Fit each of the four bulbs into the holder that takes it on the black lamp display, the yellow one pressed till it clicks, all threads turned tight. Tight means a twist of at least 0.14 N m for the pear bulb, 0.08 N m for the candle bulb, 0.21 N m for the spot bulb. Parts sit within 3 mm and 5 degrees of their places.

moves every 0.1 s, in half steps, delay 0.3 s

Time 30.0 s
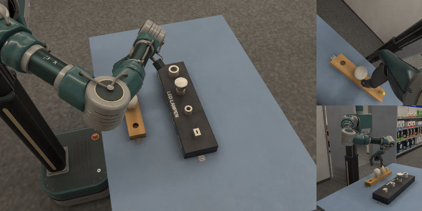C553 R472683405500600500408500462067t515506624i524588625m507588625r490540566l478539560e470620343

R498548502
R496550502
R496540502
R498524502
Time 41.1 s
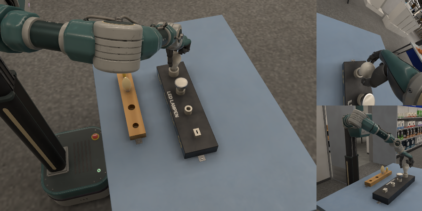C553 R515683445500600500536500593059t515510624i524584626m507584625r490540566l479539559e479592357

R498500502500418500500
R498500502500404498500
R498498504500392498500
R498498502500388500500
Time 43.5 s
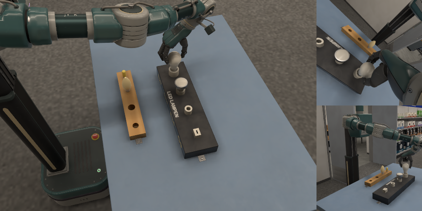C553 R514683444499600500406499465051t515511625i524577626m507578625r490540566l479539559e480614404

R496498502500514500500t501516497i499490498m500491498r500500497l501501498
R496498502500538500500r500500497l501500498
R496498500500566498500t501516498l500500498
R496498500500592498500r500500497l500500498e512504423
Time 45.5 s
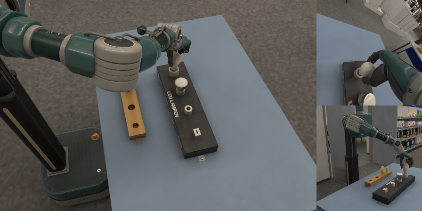C553 R515683444500600500541500591047t514515624i524577625m507577625r490543555l478542551e478598353

R496498500498586498500
R496498502498598498500e511542541
R496498502498606500500
R496498502498612500500e518532580
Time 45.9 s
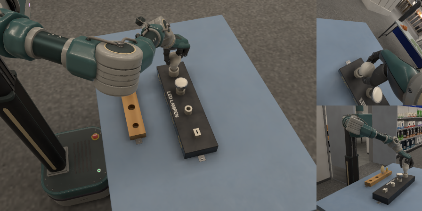C553 R515684444499600500573501568047t515515625i524577625m506577625r490543555l478542551e478601353

R498498502498614500500
R498498502496614500500e511532597
R496498502496612500500
R496498502496612500500e499532594
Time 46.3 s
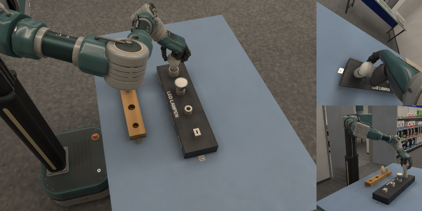C553 R515684444499600501599501490047t515515625i524577625m506577625r490543555l478542551e480610364

R496498502498612500500e496522586
R496498502498592500500e497506572
R496498502498564502500
R496498502498534502500
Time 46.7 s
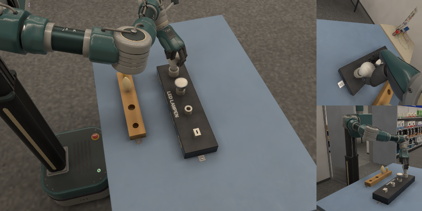C553 R515684444500600501561501421047t515515625i524577625m506577625r490543555l478542551e482617383

hold
hold
R496496502500500500500t501515498i499491499m500493498
Rt500507499i500496499m500497499
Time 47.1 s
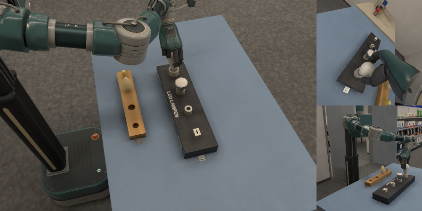C553 R515684444500600500525500403047t515515625i524577625m506577625r490543555l478542551e481618393

Rt500499500i500501500m500501500
R496496502500496500500t500499500
R498496502500478500500t500498500i500501500m500501500
R498498500500452500500t500498500i500502500m500502500
R498498500500422500500t500496500i500503500m500504500e509472455
R498500500500400500500i499505500m500505500r500498504l500498504
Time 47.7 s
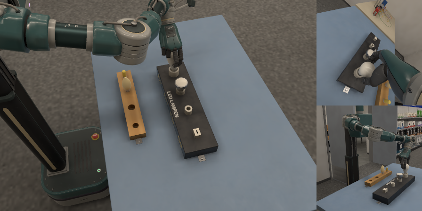C553 R514684444499600500526500403050t516513625i524579626m506579625r490543555l478542551e481618393

R498500500500390500500l500499503
R498500502500388500500i500502500m500502500r500498507l501498506e500462418
R498498502500388498500t499500500r500500504l501499502
R496498502502388500500r500500502l500500502
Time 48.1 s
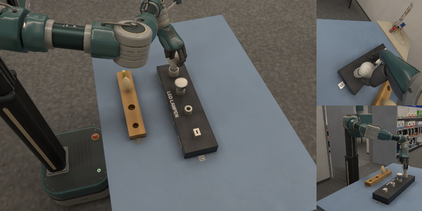C553 R515684444499600500570501429057t516510625i524582626m506582626r490543556l478541551e482613383

R496500502502390500500r500500502l500500502e482472412
R498498500502390500500t500501500
R498500502502398500500r500500502e486464449
R498500502502408500500r500500502l501500502
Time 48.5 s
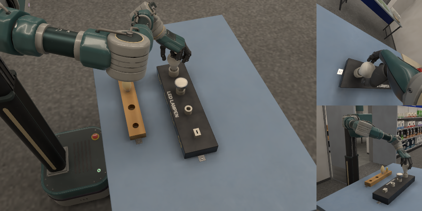C553 R515684444499600499600501502060t515509625i524584626m506584625r490541562l478540556e481607365

R500498502502422500500
R502496502502440500500e506430527
R502496502502456500500r500499501e508442533
R502496502500462500500e501484508
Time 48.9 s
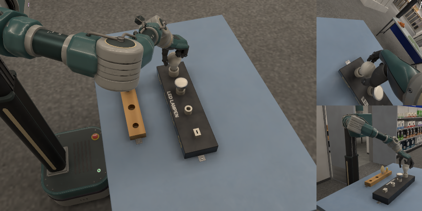C553 R514684444500600499572501569059t515510625i524584626m506584625r490541564l478539558e478599355

R500498500500462500500e497538482
R498502500500460500500
R498500500500450500500e490588473
R496500502500438500500e489602485
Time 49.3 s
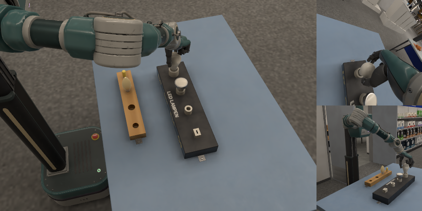C553 R515683445500600500542500591059t515510625i524584626m506584625r490540566l479539559e479589359

R496500502500430500500
R498498502500418500500
R498498504500402500500
R498500502502392500500
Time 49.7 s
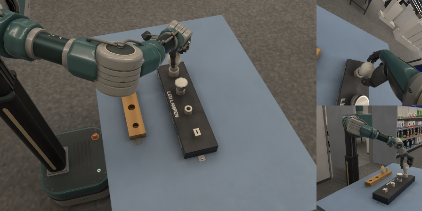C553 R515684444499600499508501600059t515510625i524584626m506584625r490540566l479539559e478605354

R498500502500388500500e518512614
R496500502500386498500
R498496502498386498500
R496498502498388500500
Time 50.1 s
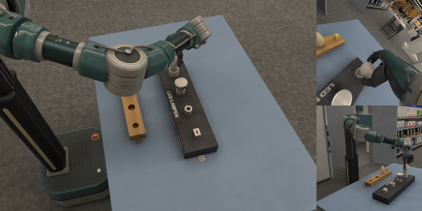C553 R515684444499600500444499583059t515510625i524584626m506584625r490540566l479540559e480615366

R498498500496388498500e491488624
R498498500496406498500
R500496500496434498500
R498498498496462498500
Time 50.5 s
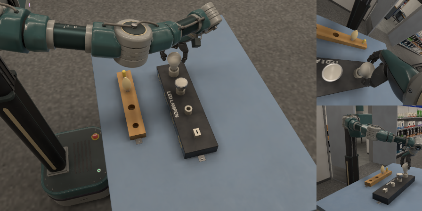C553 R514684445499600502401498517059t515510625i524584626m506584625r490540566l479540559e482616391

hold
R498500500498496498500
hold
Rt500499500m501499500
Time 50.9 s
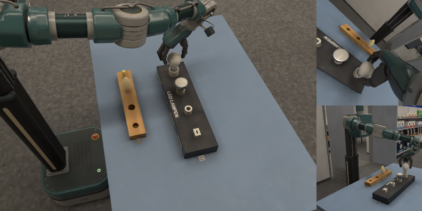C553 R514684445499600501406499467059t515510625i524584626m506584625r490540566l479540559e480614404

R496498500t500504500i500495500m501495500
hold
Ri500495500m500495500
Rt500504500i500495500m500495500
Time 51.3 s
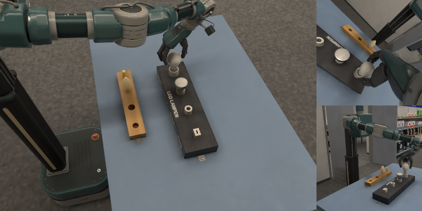C553 R514684445499600500406499465059t515510625i524584626m506584625r490540566l479540559e480614404

Rt500499500i500495500m500495500
Rt500499500i500499500m500499500
Rt500506499i499497499m500497499r500500499
Rt501514498i499495499m499495498r500500497l500500497
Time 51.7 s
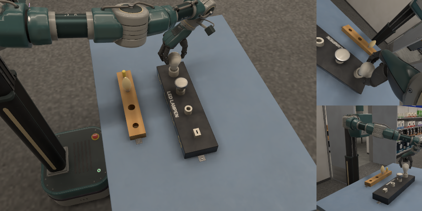C553 R514684444499600500406499465051t515513625i524579626m507579626r490540566l479540559e480614404

Rt501518498i499493499m499492498
Rt501516498i499492499r500500497l501500497
R496498502500514500500t501516498i499491499m500491498r500500497l501501498
R496498502500538500500l501501498
R496498500500568498500r500500497l500500498e509504457
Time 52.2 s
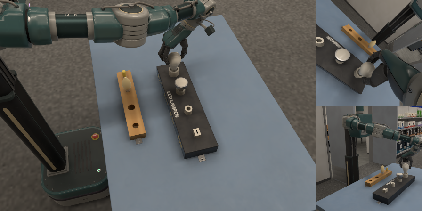C553 R514684444499600500406499465048t515515624i524577625m506578625r490540563l479540557e480614404

R498498500500592498500m500491498r500501497l500500498
R498498500502606500500
R498498500502612500500r500501497l500501498e503506382
R498498500500614498500
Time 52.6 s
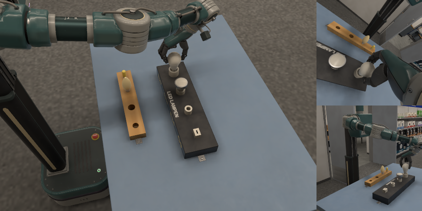C553 R514684444500600500400500499047t515514624i524577625m506577625r490540560l479540554e481614399

R498498500500614498500
R498498500502612498500r500501499l500501499e480490386
R498498500502608498500
R498498500502596498500e487462433
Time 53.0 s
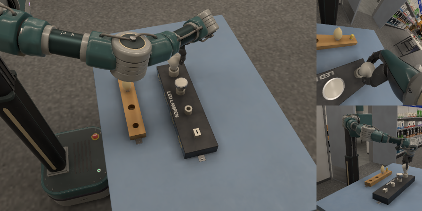C553 R515684445500600499430500571047t514514624i524577625m506577625r490541557l478541552e481615375

R498498500502580498500r500501499
R498498500500566498500e499448480
R498498500500560500500
R496498500500556500500
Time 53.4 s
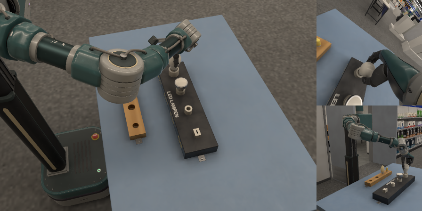C553 R515684444500600500495500600047t514515624i524577625m506577625r490542557l478542551e478611356

R496498500500552500500
R496498502498550500500
R496498502498550498500
R496498500498558498500
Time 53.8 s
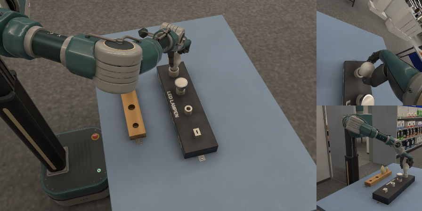C553 R515684444499600500537500593047t514515624i524577625m506577625r490542556l478542551e478600353

R496498500498574500500e494564496
R496498500498588500500
R496498500498600498500e509548541
R498498502498608498500
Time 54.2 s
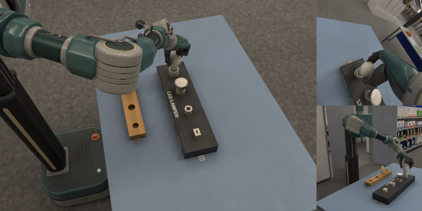C553 R515684444499600500570500571047t514515624i524577625m506578625r490542556l478542551e478600353

R498498502498612498500e518532584
R498498502498614500500
R498498502496614500500e511530599
R498498500496614500500
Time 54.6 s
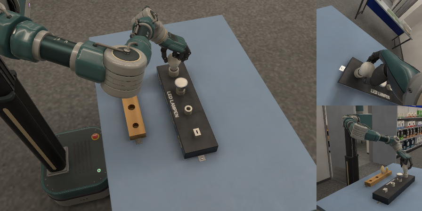C553 R515684444499600501600501506047t515515624i524577625m506577625r490542556l478542551e479611360

R496498500496612500500e497532592
R496498500498608502500e498508586
R496498502498586502500e499494570
R496496502498558500500
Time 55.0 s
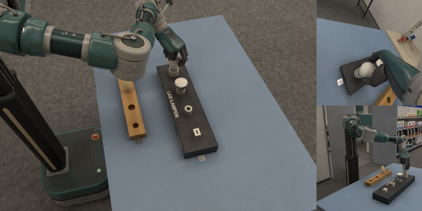C553 R515685444500600501573501432047t514514624i524577625m506577625r490542556l478542551e481618379

R496496502500530500500
hold
hold
hold
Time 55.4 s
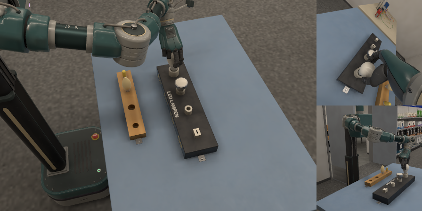C553 R515685444500600500527500404047t515514624i524577625m506577625r490542556l478542551e481620392

hold
hold
R496494502
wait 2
Rt501509499i499495499m500495499
Rt500501500i500499500m500499500
Rt500499500i500501500m500501500
R498494502500496500500t500498500i500501500m500501500
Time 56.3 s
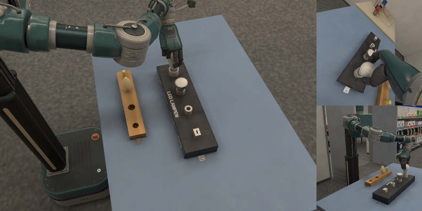C553 R514685444499600500525500403047t515514624i524577625m506577625r490542556l478542551e481620393

R498496502500476500500t500498500i500502500m500502500
R498498502500452500500t500498500i500502500m500502500
R498500502500422500500t500496500i500505500m500505500r500498502l500499501e509474455
R498500500500400500500t500498500r500498506l501498505
R498500500500390500500i500503500l500499503e506462420
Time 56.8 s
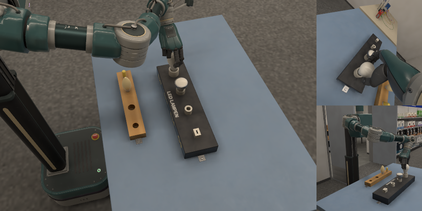C553 R514684444499600500536501407053t515512625i524580626m506580626r490542556l478542551e481619392

R496500500500390500500m500500499l501499505
R498500502500390500500i500499500r500500502l500499504e494464413
R498500502502388500500r500500502
R498500502502388500500r500500502l500499502e482470412
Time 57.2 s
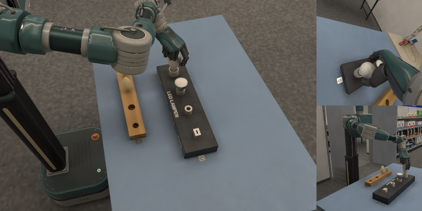C553 R515684444499600500583501445060t515509625i524584626m506584626r490540561l478540555e482613379

R496500500502390500500r500500502
R498498500502398500500r500500502e486460447
R498500502502408500500r500500502e496444478
R500498504502422500500
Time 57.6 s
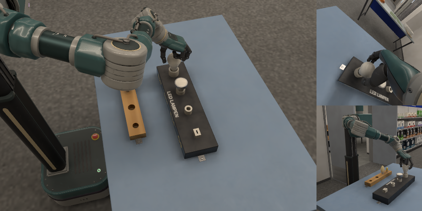C553 R515684444499600499595501532059t515509625i524584626m506584625r490540564l478539559e480606361

R500496502502442500500
R500496500502456500500
R500498500502462500500
R502498502500462500500e500516498
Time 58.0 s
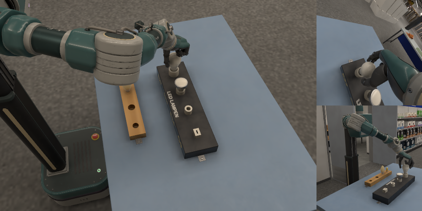C553 R514684444500600499558501582059t515509625i524584626m506584625r490540566l478539559e479596355

R500500504500460500500e496558478
R496500502500450500500e488590469
R496500500500438500500e489602485
R496498500500430500500e491596507
